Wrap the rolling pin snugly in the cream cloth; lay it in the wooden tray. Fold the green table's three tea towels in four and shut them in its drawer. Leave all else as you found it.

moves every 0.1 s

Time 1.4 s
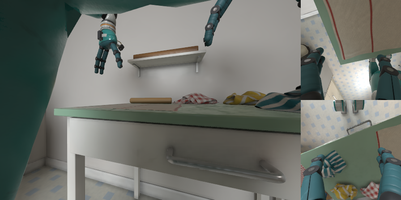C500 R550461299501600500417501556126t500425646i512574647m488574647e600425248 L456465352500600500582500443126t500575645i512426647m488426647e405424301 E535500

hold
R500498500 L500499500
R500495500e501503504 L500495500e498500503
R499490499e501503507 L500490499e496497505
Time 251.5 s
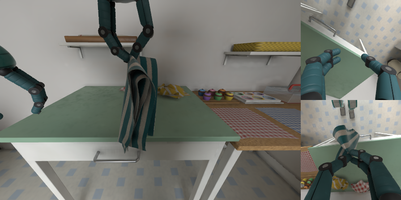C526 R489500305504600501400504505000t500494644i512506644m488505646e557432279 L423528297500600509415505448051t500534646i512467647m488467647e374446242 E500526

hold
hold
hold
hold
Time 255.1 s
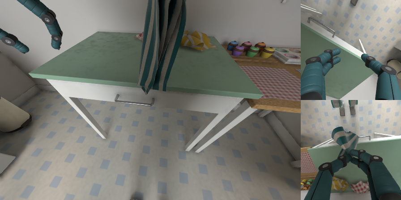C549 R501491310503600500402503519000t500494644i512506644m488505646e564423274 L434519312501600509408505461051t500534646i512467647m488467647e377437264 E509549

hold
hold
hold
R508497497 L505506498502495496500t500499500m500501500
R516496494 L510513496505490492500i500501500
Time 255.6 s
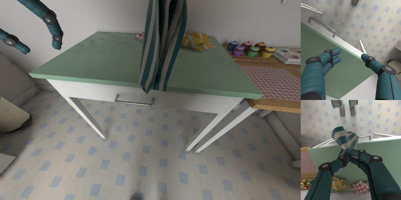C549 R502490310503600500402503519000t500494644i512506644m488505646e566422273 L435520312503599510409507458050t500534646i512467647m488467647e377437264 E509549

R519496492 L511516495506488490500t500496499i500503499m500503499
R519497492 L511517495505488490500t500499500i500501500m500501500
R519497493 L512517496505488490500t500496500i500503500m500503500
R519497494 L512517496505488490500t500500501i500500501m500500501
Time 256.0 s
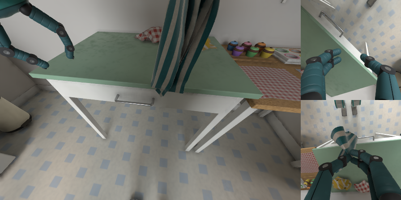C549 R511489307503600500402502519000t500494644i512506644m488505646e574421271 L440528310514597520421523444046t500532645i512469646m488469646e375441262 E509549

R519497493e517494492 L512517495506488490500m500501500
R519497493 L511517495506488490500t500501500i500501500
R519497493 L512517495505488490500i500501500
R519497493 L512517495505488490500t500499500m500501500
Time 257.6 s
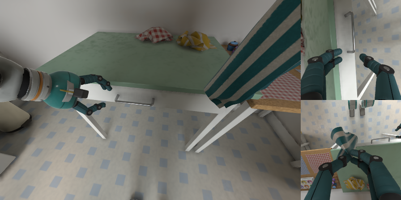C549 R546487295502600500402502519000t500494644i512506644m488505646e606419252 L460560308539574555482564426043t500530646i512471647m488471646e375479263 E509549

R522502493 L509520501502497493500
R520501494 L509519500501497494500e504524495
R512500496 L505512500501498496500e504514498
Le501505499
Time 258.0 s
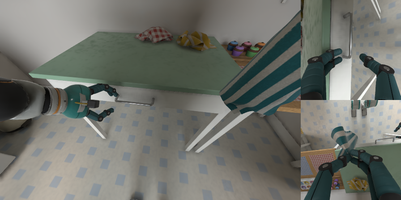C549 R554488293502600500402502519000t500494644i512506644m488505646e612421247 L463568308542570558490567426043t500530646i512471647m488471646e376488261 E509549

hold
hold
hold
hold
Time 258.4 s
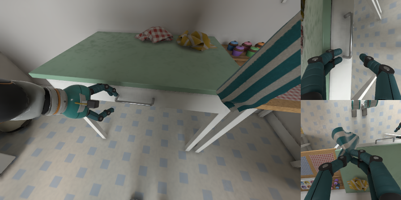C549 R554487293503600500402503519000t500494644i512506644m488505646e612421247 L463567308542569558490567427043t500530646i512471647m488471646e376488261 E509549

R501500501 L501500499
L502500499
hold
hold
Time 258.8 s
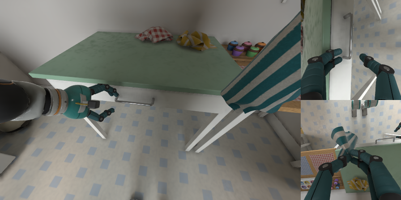C549 R555487293503600500402503519000t500494644i512506644m488505646e612421247 L463567308543569558490567427043t500530646i512471647m488471646e377488261 E509549

R500499500
hold
hold
hold
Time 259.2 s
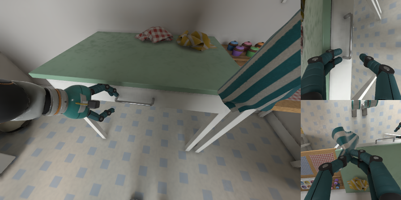C549 R555487293503600500402503519000t500494644i512506644m488505646e612421247 L463567308543569558490567427043t500530646i512471647m488471646e377488261 E509549

hold
hold
hold
hold
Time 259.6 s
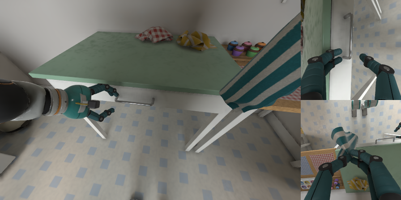C549 R555487293503600500402503519000t500494644i512506644m488505646e612421247 L463567308543569558490567427043t500530646i512471647m488471646e377488261 E509549

hold
hold
hold
hold
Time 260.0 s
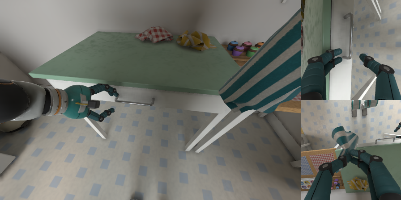C549 R555487293503600500402503519000t500494644i512506644m488505646e612421247 L463567308542569558490567427043t500530646i512471647m488471646e377488261 E509549

hold
hold
hold
hold
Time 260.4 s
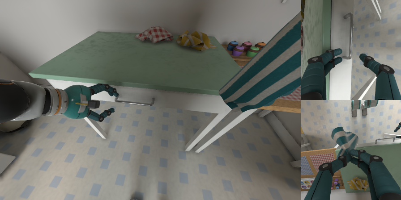C549 R555487293503600500402503519000t500494644i512506644m488505646e612421247 L463567308542569558490567427043t500530646i512471647m488471646e377488261 E509549

hold
hold
hold
hold
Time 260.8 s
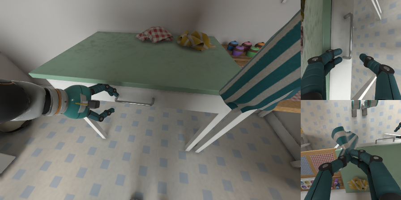C549 R555487293503600500402503519000t500494644i512506644m488505646e612421247 L463567308542569558490567427043t500530646i512471647m488471646e377488261 E509549

hold
hold
hold
hold
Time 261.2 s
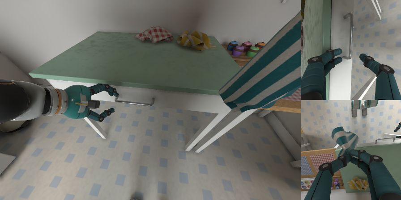C549 R555487293503600500402503519000t500494644i512506644m488505646e612421247 L463567308542569558490567427043t500530646i512471647m488471646e377488261 E509549

hold
hold
hold
hold
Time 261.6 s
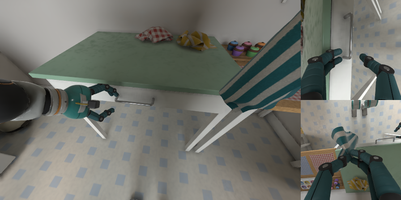C549 R555487293503600500402503519000t500494644i512506644m488505646e612421247 L463567308542569558490567427043t500530646i512471647m488471646e377488261 E509549

hold
hold
L503503504t500498500i500502500m500501500
L505507507t500496499i500503499m500502500
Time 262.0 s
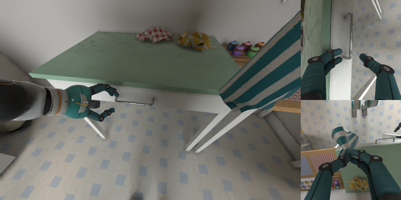C549 R555487293503600500402503519000t500494644i512506644m488505646e612421247 L464568309542569558490567427042t500530646i512471647m488471646e377489261 E509549

L507508507t500489497i500508498m500508498
L507508507t500495500i500505500m500505500
L506508508i500504501m500504501
L506508507t500500501i500500501m500500501
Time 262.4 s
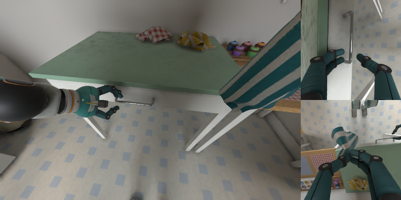C549 R555487293503600500402503519000t500494644i512506644m488505646e612421247 L466572312542569558490567427030t500523645i512477646m488476646e380492263 E509549

L506507506t500492498i500506499m500506499
L504507506t500500501i500501500m500502500
L503506506t500502501
L504506505t500504501
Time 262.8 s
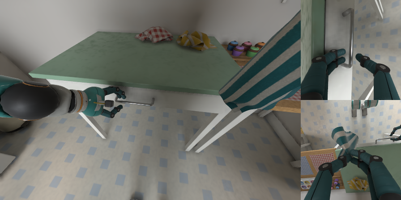C549 R555487293503600500402503519000t500494644i512506644m488505646e612421247 L468575315542569558490567427026t500521646i512479646m488479646e383495265 E509549

L504507505m500499500
L503507505
L503506505
L503506505
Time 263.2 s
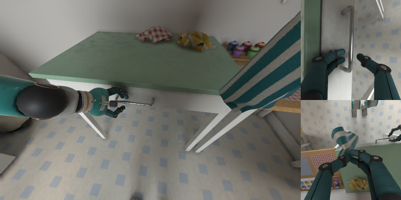C549 R555487293503600500402503519000t500494644i512506644m488505646e612421247 L470578317543569558490567427028t500523646i512478647m488478646e385497266 E509549

L503507505
L504506504
L502503503
L501501501
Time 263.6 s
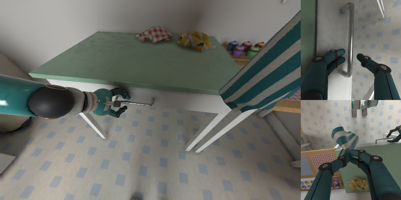C549 R555487293503600500402503519000t500494644i512506644m488505646e612421247 L471580319543569558491567427028t500523646i512478647m488479646e387499266 E509549

Lt500496500i500504500m500503500
Lt500495500i500505500m500504500
Lt500495500i500505500
L500500500t500495500i500505500m500504500
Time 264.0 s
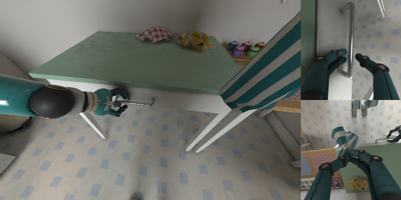C549 R555487293503600500402503519000t500494644i512506644m488505646e612421247 L471580319542569558491567427021t500519646i512482647m488482646e387499266 E509549

Lt500495500i500505500m500504500
Lt500495500i500505500m500504500
Lt500495500i500505500m500504500
Lt500495500i500505500m500504500
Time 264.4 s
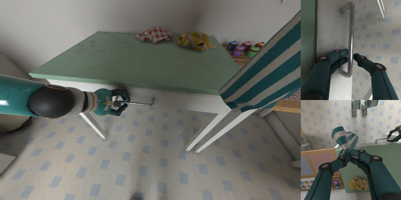C549 R555487293503600500402503519000t500494644i512506644m488505646e612421247 L471580319543569558490567427010t500514646i512487647m488486646e387499266 E509549

Lt500495500i500506500m500504500
Lt500495500i500506500m500504500
Lt500495500i500505500m500504500
Li500501499m500504500
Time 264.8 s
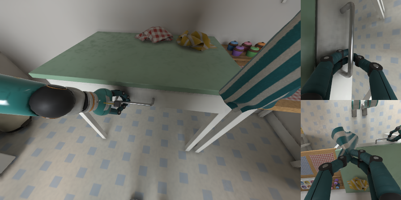C549 R555487293503600500402503519000t500494644i512506644m488505646e612421247 L471580319542569558490567427000t500508646i512493647m488490646e387499266 E509549

Lt500499500m500504500
Lt500497498i500505498m500501499
Lt500492496i500510497m500504498
Lt500490495i500511496m500505497
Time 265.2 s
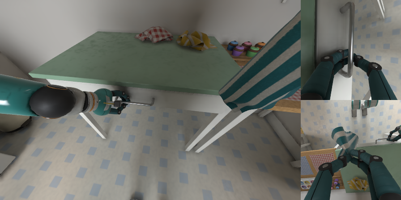C549 R555487293503600500402503519000t500494644i512506644m488505646e612421247 L471580319542569558491567427000t500505645i512494647m488495645e387499266 E509549

hold
Lt500490495i500510496m500505498
Lt500488494i500512494m500506497
Lt500486493i500513494m500508497
Lt500484492i500515493m500509496
Lt500482489i500517491m500511494
L499498496t500482489i500518491m500511494
L499498493t500481489e498497500
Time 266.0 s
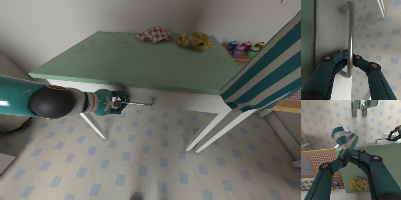C549 R555487293503600500402503519000t500494644i512506644m488505646e612421247 L471581319542569558491567427000t500503644i512495647m488497644e387499266 E509549

L499498491m500511495
L498498491
L498498490
L498498490
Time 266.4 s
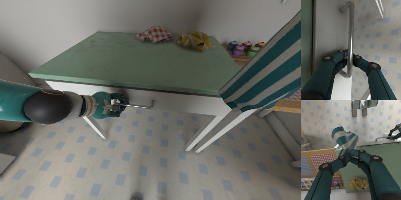C549 R555487293503600500402503519000t500494644i512506644m488505646e612421247 L471581316542569558491567427000t500503644i512495647m488498644e386499265 E509549

L498498488i500518490
L498498486
L497498484
L497498483
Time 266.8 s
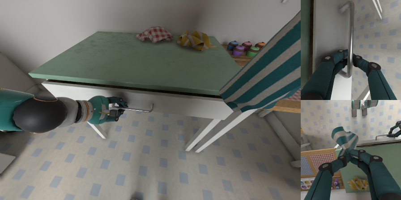C549 R555487293503600500402503519000t500494644i512506644m488505646e612421247 L470581310542569558491567427000t500503644i512496647m488498644e384500262 E509549

L497498484
L497498484
L497498484e495499495
L497498485
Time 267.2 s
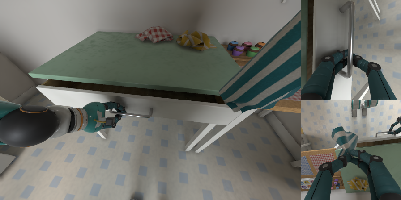C549 R555487293503600500402503519000t500494644i512506644m488505646e612421247 L469581304542569558491567427000t500503644i512496647m488498644e382501259 E509549

L498498490
hold
hold
hold
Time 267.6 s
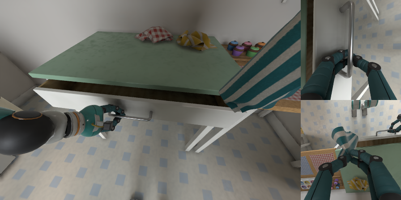C549 R555487293503600500402503519000t500494644i512506644m488505646e612421247 L469581302542570558491567427000t500503644i512496646m488498644e382501258 E509549

L498498489
L497498480
L496498474
L496498475
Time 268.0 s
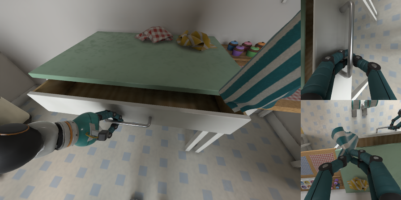C549 R555487293503600500402503519000t500494644i512506644m488505646e612421247 L468581295542570558490567427000t500503644i512496646m488498644e380503254 E509549

L496498475e493500489
L496498475
L496498475
L496498475
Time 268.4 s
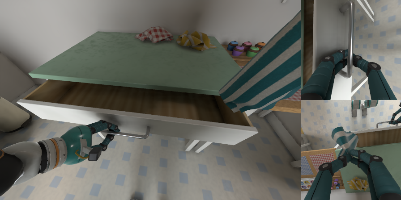C549 R555487293503600500402503519000t500494644i512506644m488505646e612421247 L467581284542570558490567427000t500503644i512496646m488498644e378504249 E509549

L496498474
L496498475
L496498475e494500489
L496498475e494500489
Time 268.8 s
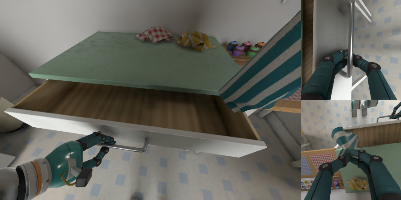C549 R555487293503600500402503519000t500494644i512506644m488505646e612421247 L465581274542570558490567427000t500503644i512496646m488498644e376506243 E509549

L496498474e494501486
L496498475e494501486
L496497479e495500488
L497498484e496500491
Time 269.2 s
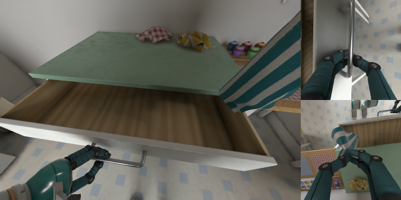C549 R555487293503600500402503519000t500494644i512506644m488505646e612421247 L464581266542570558490567427000t500503644i512496646m488498644e374507238 E509549

L498498487e497500492
L498497487e497499493
L498497490
hold
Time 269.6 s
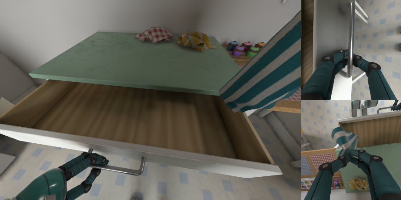C549 R555487293503600500402503519000t500494644i512506644m488505646e612421247 L464581262542570558490567427000t500503644i512496646m488498644e373507235 E509549

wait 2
Lt500485492i500515493m500509496
Lt500494497i500506497m500503498
Lt500501500i500499500m500499500
Lt500502500i500498500m500498500
Lt500502500i500497500m500497500
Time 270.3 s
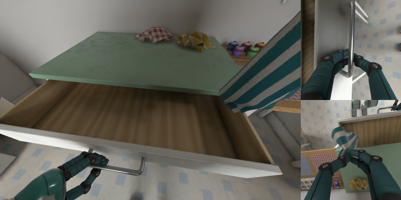C549 R555487293503600500402503519000t500494644i512506644m488505646e612421247 L464581262542570558490567427000t500506645i512493647m488496645e373507235 E509549

Lt500503499i500497499m500496500
Lt500512499i500488499m500487501
Lt500521499i500481499m500480502
Lt500518500i500482499m500484502
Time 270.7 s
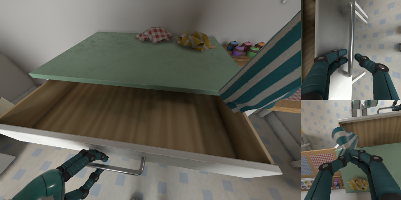C549 R555488293503600500402503519000t500494644i512506644m488505646e612421247 L464580262542570558490567427024t500521645i512480646m488482646e373507235 E509549

Lt500509501i500491500m500490501
hold
Lm500496500
hold
Lm500496501e497503487
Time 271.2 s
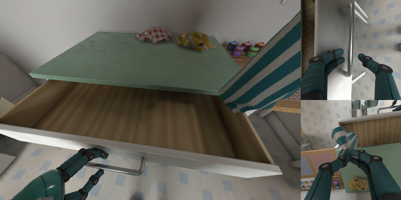C549 R555487293503600500402503519000t500494644i512506644m488505646e612421247 L464581262542570558490567427034t500526646i512474646m488478646e373507235 E509549

Li500501500m500495501e495506473
L500500501e496507467
Le498507465
Lm500495501e500507465
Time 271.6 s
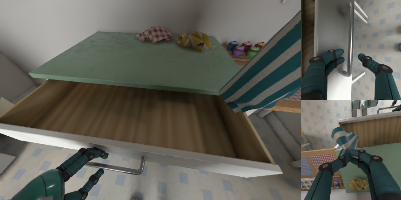C549 R555487293503600500402503519000t500494644i512506644m488505646e612421247 L464580262542570558490567427034t500526646i512475646m488476646e371509222 E509549

Le502507466
L500500501500499500500e504508465
Le507508465
Lm500495501e508507466
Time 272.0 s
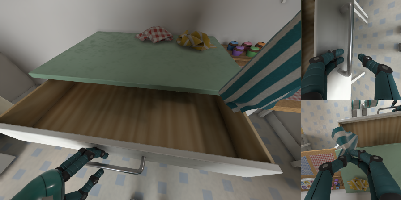C549 R555487293503600500402503519000t500494644i512506644m488505646e612421247 L464580262542570558490567427034t500526646i512475646m488475647e373513206 E509549

L500500501e510507467
Le512507468
Lm500496500e514507469
Lm500497500e516507470
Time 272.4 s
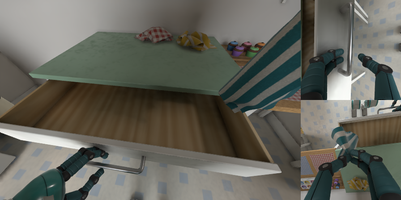C549 R555487293503600500402503519000t500494644i512506645m488505646e612421247 L464580262542570558490567427035t500526646i512475646m488474647e378516192 E509549

Le516506471
Le518506473
Le520506474
Lm500497500e519505476
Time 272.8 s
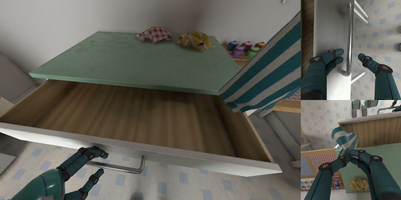C549 R555487293503600500402503519000t500494644i512506645m488505646e612421247 L464580261542570558490567427035t500526646i512475646m488473647e386518180 E509549

Lm500499500e521505478
Le524505478
L500501501e525505478
L500501501e527505480
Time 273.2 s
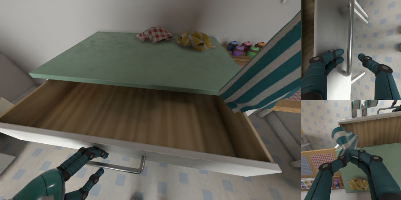C549 R555487293503600500402503519000t500494644i512506645m488505646e612421247 L463580262542569558490568427035t500526646i512475646m488474647e396520170 E509549

Le529505482
L501500501e528504482
Lm500499500e531504484
L501500500499500500500e533503484
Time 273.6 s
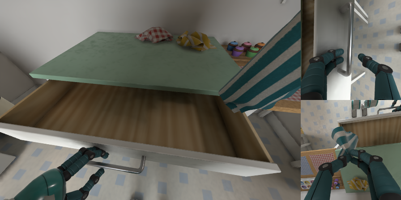C549 R555488293503600500402503519000t500494644i512506645m488505646e612421247 L464581262542569558490568427035t500526646i512475646m488474646e409522162 E509549

L500498500e527501486
L498495497e513497489
L495492494
L494492492m500501500
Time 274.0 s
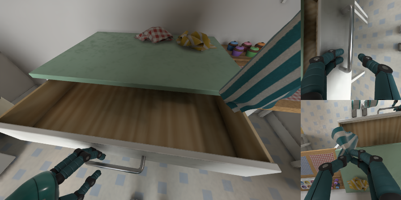C549 R555487293503600500402503519000t500494644i512506645m488505646e612421247 L462578260542570558490567427035t500526646i512475646m488474646e416521157 E509549

L495491492
L495491493
L495491493
L495491493
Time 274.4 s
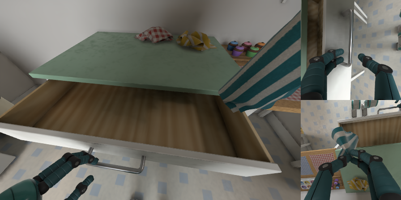C549 R555487293503600500402503519000t500494644i512506645m488505646e612421247 L460574256543570558490567426035t500526646i512475646m488475646e413517154 E509549

L493487494500500501500
L489480497498502503500
L487479501497502504500e504499497
L490486504497501504500e548510492
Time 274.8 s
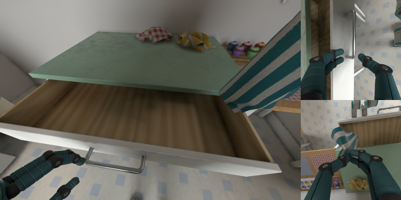C549 R555487293503600500402503519000t500494644i512506645m488505646e612421247 L456566255541573555486564425035t500526646i512475646m488475646e412514152 E509549

L495492502498501502500e586513491
L499494499499501500500e583508497
L501498498e544502501
Le512501502
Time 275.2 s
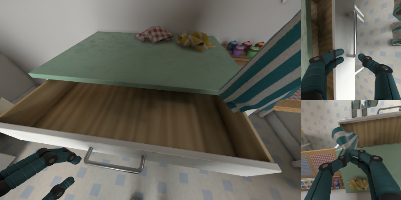C549 R555487293503600500402502519000t500494644i512506645m488505646e612421247 L455564255541574554484563424035t500526646i512475646m488475646e441517150 E509549

hold
hold
hold
hold
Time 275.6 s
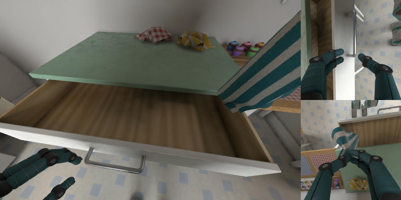C549 R555488293503600500402503519000t500494644i512506645m488505646e612421247 L455565255540574553484563424035t500526646i512475646m488475646e442518150 E509549

hold
hold
E499502
E489512
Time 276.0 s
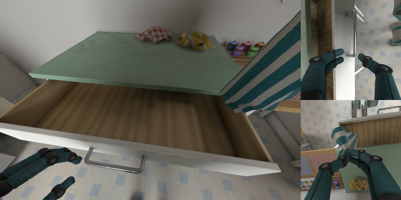C549 R554487293503600500402503519000t500494644i512506644m488505646e612421247 L455565255540574554485563424035t500526646i512475646m488475646e442518150 E508549

E473528
E463537
E470530
hold
